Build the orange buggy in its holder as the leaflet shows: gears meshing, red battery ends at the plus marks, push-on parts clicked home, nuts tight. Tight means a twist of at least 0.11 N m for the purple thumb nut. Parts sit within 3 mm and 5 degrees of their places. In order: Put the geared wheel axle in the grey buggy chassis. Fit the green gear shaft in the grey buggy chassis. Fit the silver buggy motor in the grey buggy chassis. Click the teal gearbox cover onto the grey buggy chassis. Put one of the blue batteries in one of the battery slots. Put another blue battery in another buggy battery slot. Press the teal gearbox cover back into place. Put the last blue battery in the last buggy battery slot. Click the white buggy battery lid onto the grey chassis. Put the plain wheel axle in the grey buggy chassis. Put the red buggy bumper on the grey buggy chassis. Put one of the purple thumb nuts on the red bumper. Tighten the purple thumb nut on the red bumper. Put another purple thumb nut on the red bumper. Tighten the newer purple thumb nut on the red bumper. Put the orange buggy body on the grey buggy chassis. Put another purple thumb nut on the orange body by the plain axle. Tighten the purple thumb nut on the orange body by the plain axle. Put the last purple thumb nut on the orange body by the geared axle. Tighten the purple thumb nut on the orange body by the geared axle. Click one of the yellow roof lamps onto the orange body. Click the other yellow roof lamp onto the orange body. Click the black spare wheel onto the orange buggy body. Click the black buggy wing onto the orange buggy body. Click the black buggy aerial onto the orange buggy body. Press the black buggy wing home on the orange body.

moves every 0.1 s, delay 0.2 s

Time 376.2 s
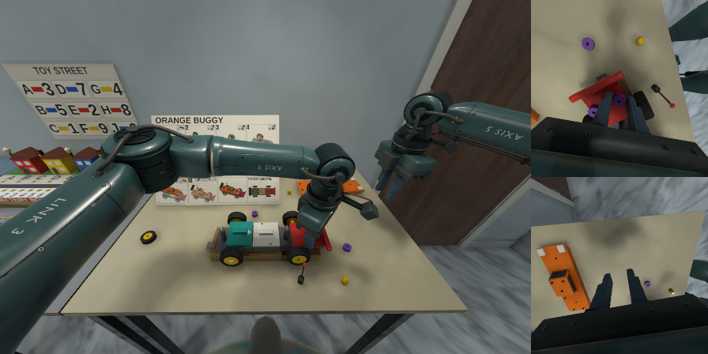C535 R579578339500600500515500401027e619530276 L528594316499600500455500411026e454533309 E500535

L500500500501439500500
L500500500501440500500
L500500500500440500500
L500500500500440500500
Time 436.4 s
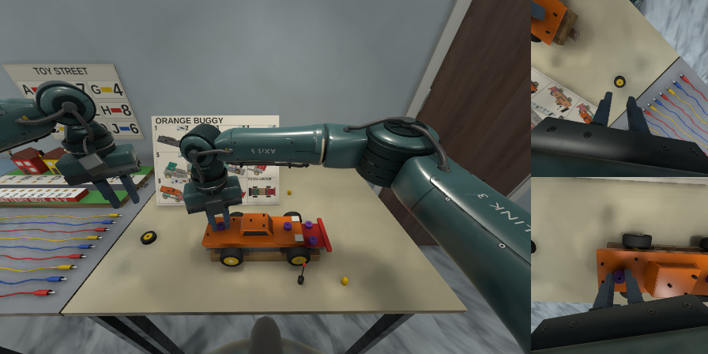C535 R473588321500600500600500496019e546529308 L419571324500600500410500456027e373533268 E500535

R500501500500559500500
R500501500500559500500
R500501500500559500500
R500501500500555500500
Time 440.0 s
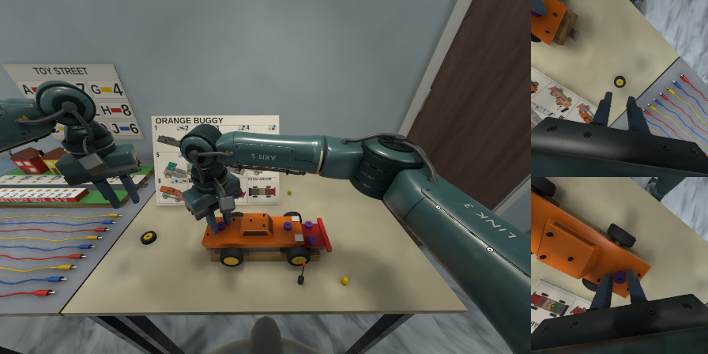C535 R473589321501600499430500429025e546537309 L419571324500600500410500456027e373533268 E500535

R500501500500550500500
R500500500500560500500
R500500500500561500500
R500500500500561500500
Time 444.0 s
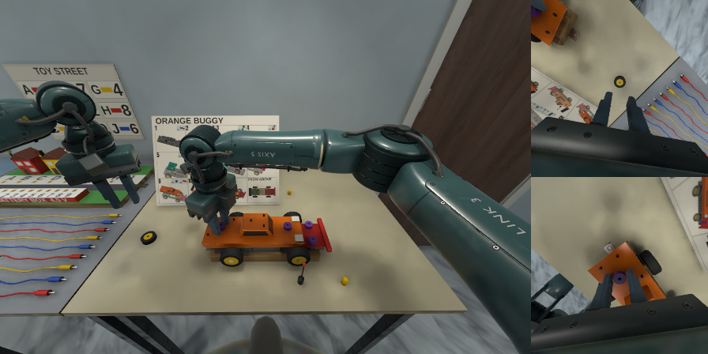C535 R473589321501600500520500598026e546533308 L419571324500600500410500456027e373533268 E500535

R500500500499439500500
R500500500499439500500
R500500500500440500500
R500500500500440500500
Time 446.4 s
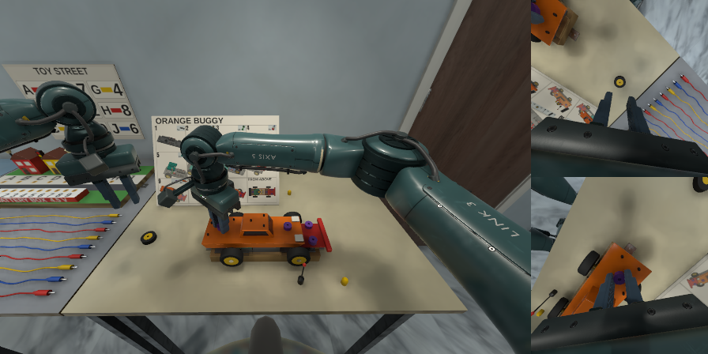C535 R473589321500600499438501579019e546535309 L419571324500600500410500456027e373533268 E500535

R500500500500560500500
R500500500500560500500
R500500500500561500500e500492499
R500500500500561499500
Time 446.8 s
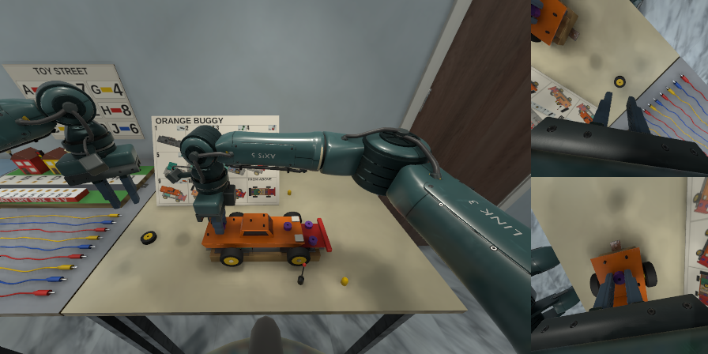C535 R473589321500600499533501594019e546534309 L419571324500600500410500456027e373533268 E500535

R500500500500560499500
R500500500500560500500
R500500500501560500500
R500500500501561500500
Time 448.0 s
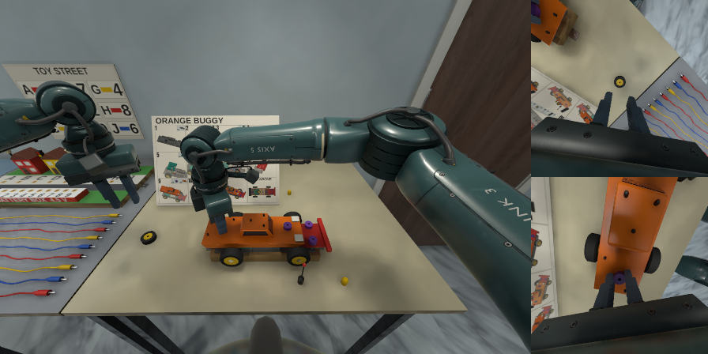C535 R473589321500600499525499403019e545525307 L419571324500600500410500456027e373533268 E500535

R500500500500477500507
R500500500500452500500
R500500500500442500500
R500500500500440500500
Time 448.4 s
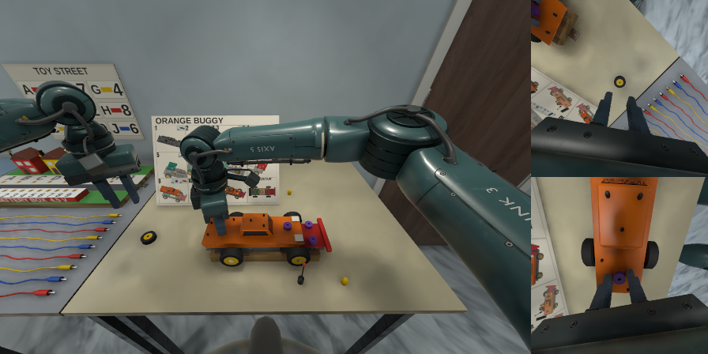C535 R473589321500600499547499412026e545526307 L419571324500600500410500456027e373533268 E500535

R500500500500440500500
R500500500500440500500
R500500500500439500500
R500500500500439500500
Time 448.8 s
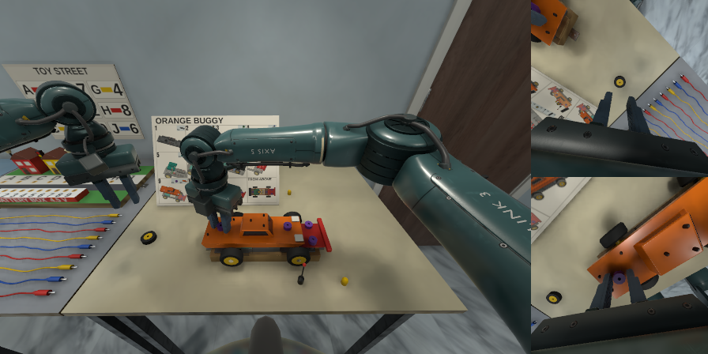C535 R473589321501600500600499492026e546529308 L419571324500600500410500456027e373533268 E500535

R500500500500440500500
R500500500500440500500
R500500500500439500500
R500500500500439500500
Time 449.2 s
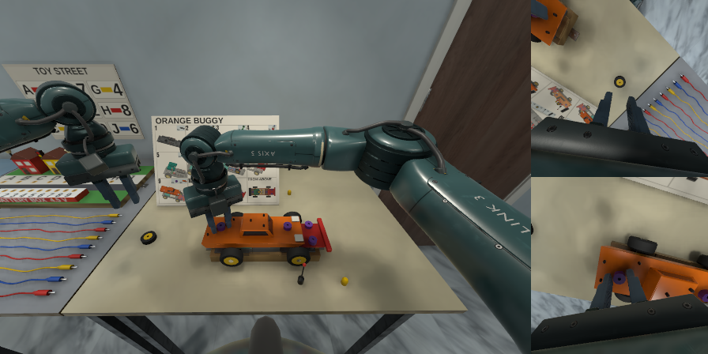C535 R473589321501600500576500565026e546532308 L419571324500600500410500456027e373533268 E500535

R500500500500440500500
R500500500500440500500
R500500500499440500500
R500500500499440500500
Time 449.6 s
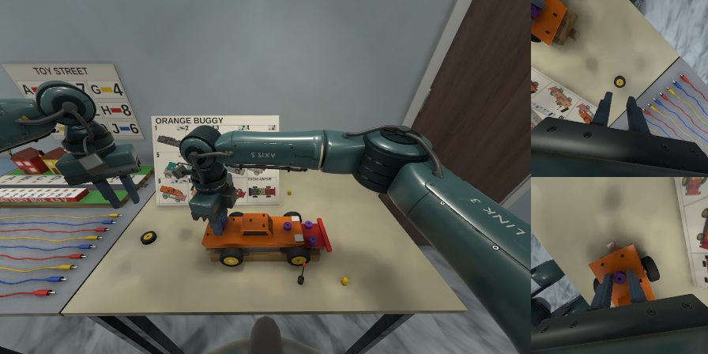C535 R473589321501600500486500599026e546533309 L419571324500600500410500456027e373533268 E500535

R500500500500439500500
R500500500500439500500
R500500500500440500500
R500500500500440500500
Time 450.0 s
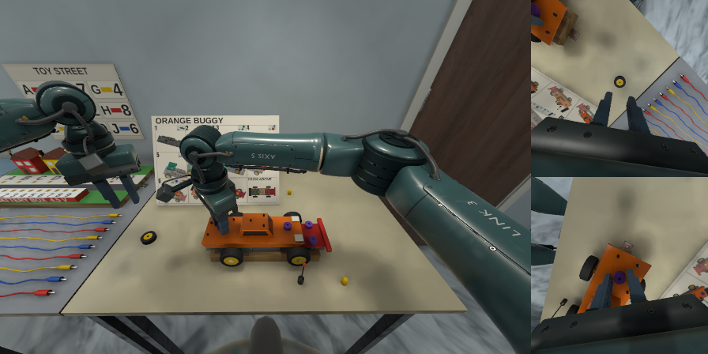C535 R473589321501600500420501560026e546535309 L419571324500600500410500456027e373533268 E500535

R500500500500439500500
R500500500500439500500
R500500500500440500500
R500500500499444500500
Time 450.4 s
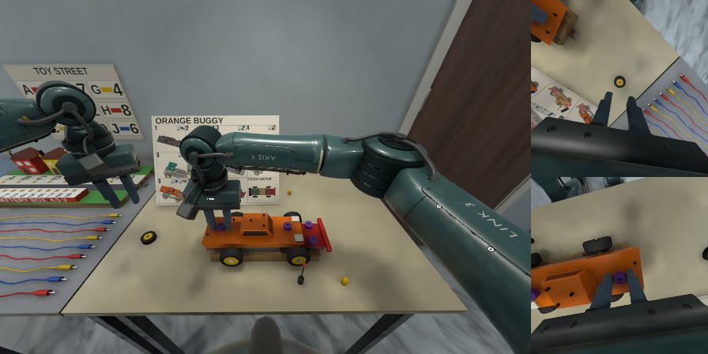C535 R473589321500600500406500465026e546536309 L419571324500600500410500456027e373533268 E500535

R500500500499464500500
hold
hold
hold
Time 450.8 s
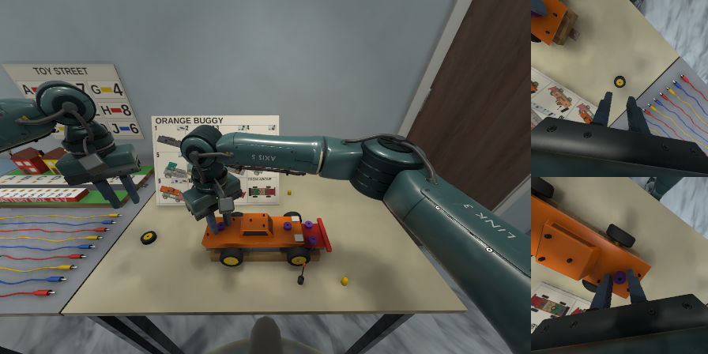C535 R473589321500600499429500429026e546537309 L419571324500600500410500456027e373533268 E500535

R500500500501525500485
R500500500501549500500
R500500500500559500500
R500500500500561500500
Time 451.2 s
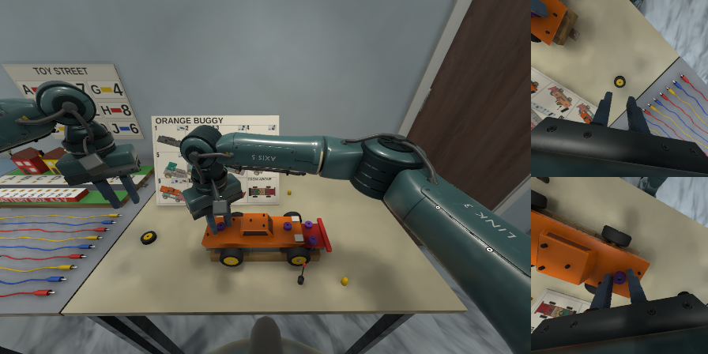C535 R473589321500600500405500468026e546536309 L419571324500600500410500456027e373533268 E500535

R500500500500561500500
R500500500500560500500
R500500500500560500500
R500500500500561500500
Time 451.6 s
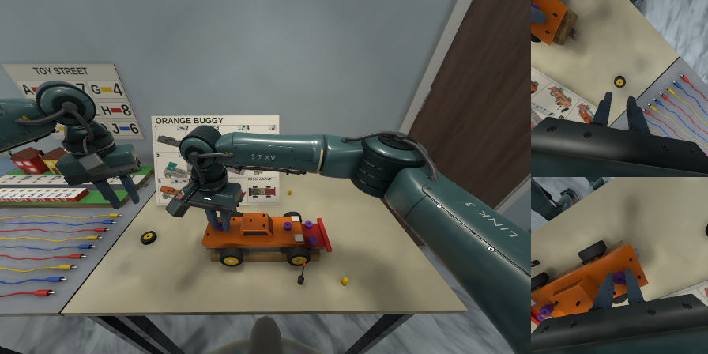C535 R473589321501600500416501554020e546535309 L419571324500600500410500456027e373533268 E500535

R500500500500561500500
R501500500500560500500
R501500500500560500500
R500500500500560500500
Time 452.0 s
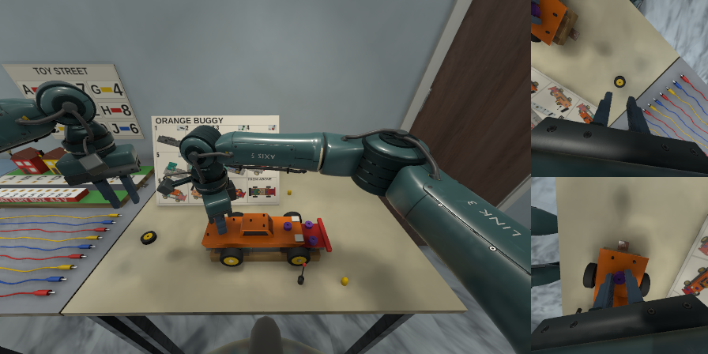C535 R473589321501600499478501598020e546534309 L419571324500600500410500456027e373533268 E500535

R500500500500560500500
R500500500500561500500
R500500500500561500500
R500500500500560499500
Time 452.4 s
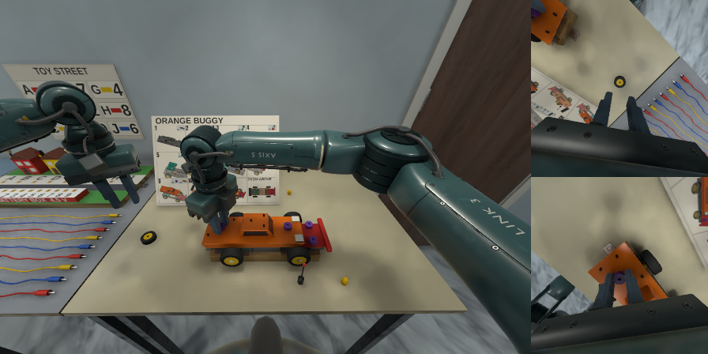C535 R473589321500600499563500578020e546533308 L419571324500600500410500456027e373533268 E500535

R500500500500560499500e498490498
R500500500500561500500
R500500500501560500500
R500500500501560499500
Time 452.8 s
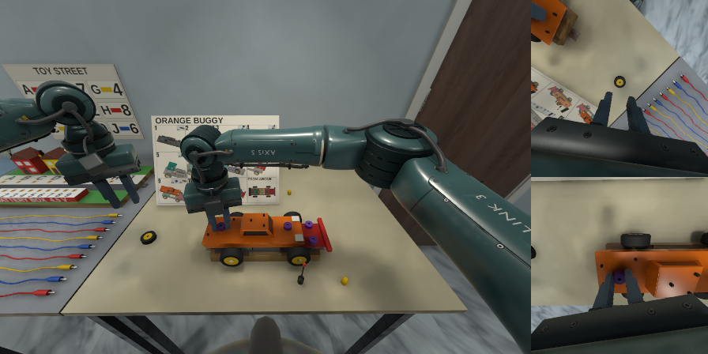C535 R473589321500600499599500489020e546529308 L419571324500600500410500456027e373533268 E500535

R500500500500561500500
R499500500500561500500
R499500500500560500500
R500500500500556500500
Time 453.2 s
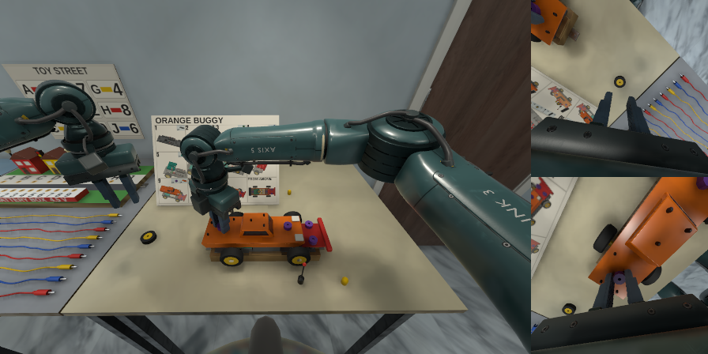C535 R473589321501600500554499416020e545526307 L419571324500600500410500456027e373533268 E500535

R500500500500536500500
R500500500500509500510
R500500500500477500506
R500500500500453500500
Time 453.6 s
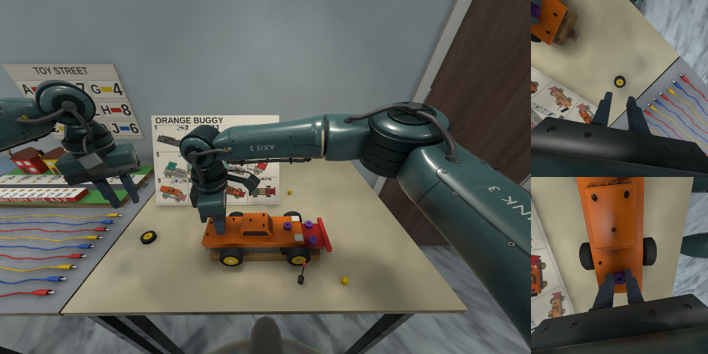C535 R473589321501600499516499401024e545525307 L419571324500600500410500456027e373533268 E500535

R500500500500442500500
R500500500500440500500
R501501500500440500500
R500500500500440500500
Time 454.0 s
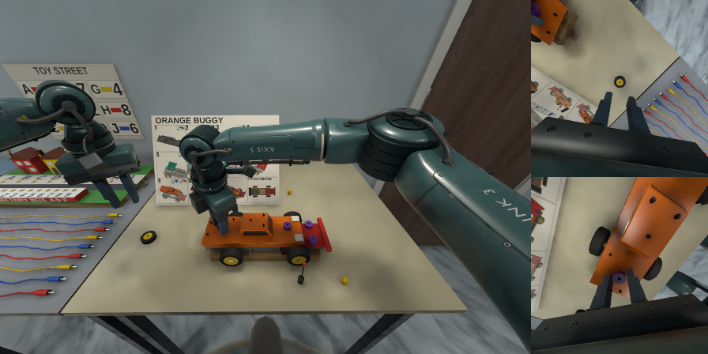C535 R473589321501600500580499441026e545527308 L419571324500600500410500456027e373533268 E500535

R500500500500440500500
R500500500500439500500
R500500500500439500500
R500500500500440500500
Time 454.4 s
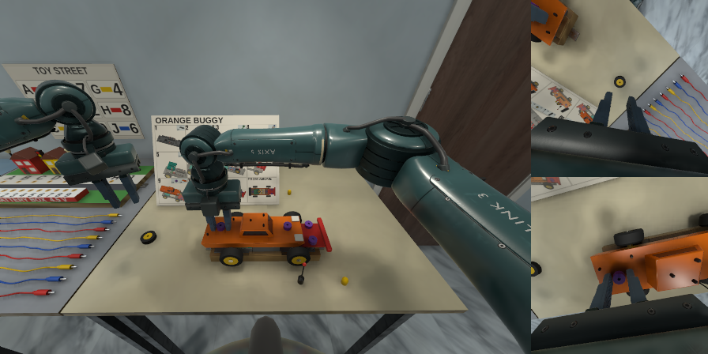C535 R473589321501600500597500525026e546530308 L419571324500600500410500456027e373533268 E500535

R500500500500440500500
R500500500500440500500
R500500500500440500500
R500500500499440500500
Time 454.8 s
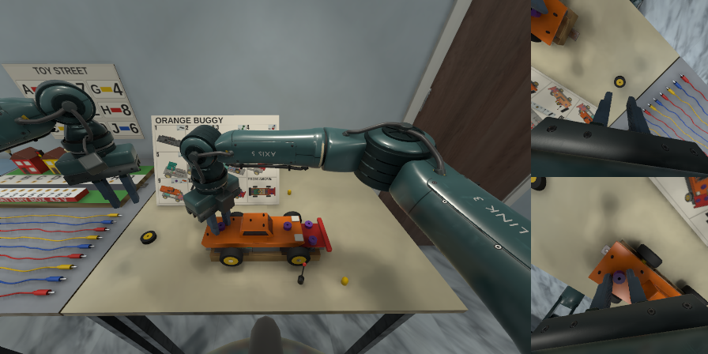C535 R473589321501600500541500591026e546532308 L419571324500600500410500456027e373533268 E500535

R500500500499440500500
R500500500500440500500
R500500500500439500500
R500500500500439500500
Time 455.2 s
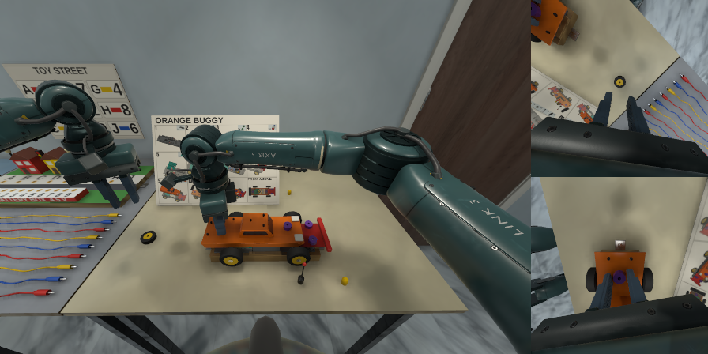C535 R473589321501600499445501584026e546534309 L419571324500600500410500456027e373533268 E500535

R499500500500440500500
R500500500500440500500
R500500500500440500500
R500500500500440500500
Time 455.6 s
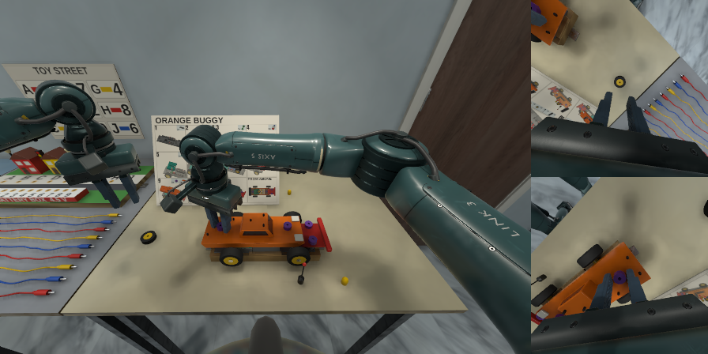C535 R473589321501600500401501510026e546535309 L419571324500600500410500456027e373533268 E500535

R500500500500439500500
R500500500500439500500
R500500500500440500500
R500500500499444500500
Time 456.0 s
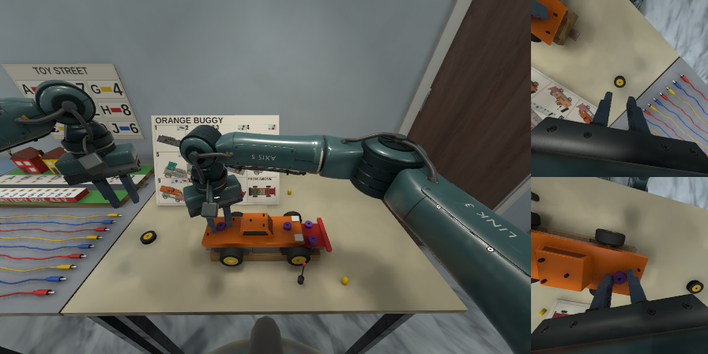C535 R473589321500600500430500429026e546537309 L419571324500600500410500456027e373533268 E500535

R500501500500465500500
R500501500500487500500
R500500500
hold
